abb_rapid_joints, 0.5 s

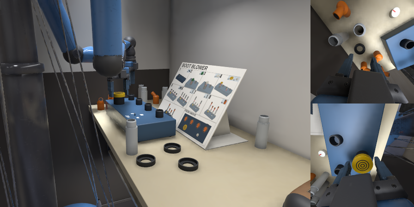R joints -44 -7 115 0 -107 142, 298 -3 121, 0 0 -100, -99 14 0, 72. L joints -11 13 94 0 -107 -54, 501 130 137, 0 0 -100, -91 -41 0, 54. Torso joints 786. Base. Camera -394 -816 330, 74 63 -24, 65 -76 1
T_ROB_R: MoveAbsJ [-44.1,-7.4,114.6,0.1,-107.2,142.3], vmax, fine, tool0;
T_ROB_R: g_MoveTo 72.2;
T_ROB_L: MoveAbsJ [-11.3,12.5,94.3,0.2,-106.7,-54.3], vmax, fine, tool0;
T_ROB_L: g_MoveTo 53.9;
Set_torso [785.8];
Set_base [0.0,0.0,0.0];

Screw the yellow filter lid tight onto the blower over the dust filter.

T_ROB_R: MoveAbsJ [-44.1,-7.5,114.7,0.0,-107.1,79.1], vmax, fine, tool0;
Set_base [-0.1,-0.2,0.0];
